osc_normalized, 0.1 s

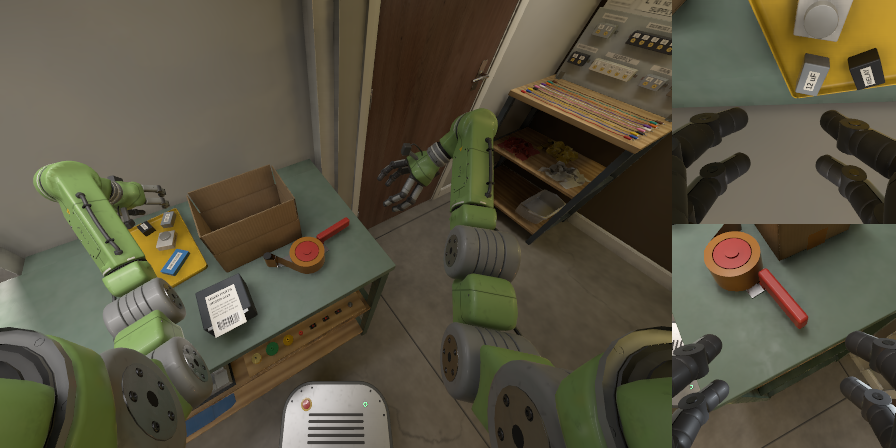R 617 -152 1060, -3 64 -77, 100 5 0, 85, tips 19 -50 147, 18 50 146, -18 50 146, -18 -50 146. L 612 558 1019, 54 10 -83, -32 94 -9, 49, tips 18 32 147, 18 -33 147, -18 -33 147, -18 32 147. Base. Head 0 52. Camera 110 1 1565, 61 0 -79, 0 -100 0

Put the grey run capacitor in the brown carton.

[0.000, 0.000, 0.000, 0.000, 0.000, 0.000, -0.35, 0.000, 0.000, 0.000, 0.000, 0.000, 0.000, 0.000, 0.000, 0.000, 0.000, 0.000, 0.000, 0.010, 0.061, -0.065, 0.045, -0.038, -0.056, 0.22, 0.000, 0.000, 0.000, 0.000, 0.000, 0.000, 0.000, 0.000, 0.000, 0.000, 0.000, 0.000, 0.000, 0.000, 0.000, 0.000, 0.000]
